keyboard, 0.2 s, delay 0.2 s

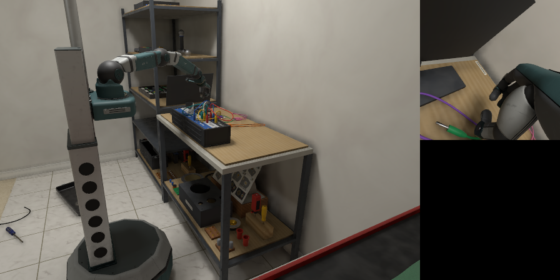R -34 413 1968, -1 99 13, 61 -10 79, 10, tips 17 29 106, 18 65 107, 6 43 74. Base. Camera 1339, 0 35 94, 100 0 0

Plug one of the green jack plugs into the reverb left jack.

> f16
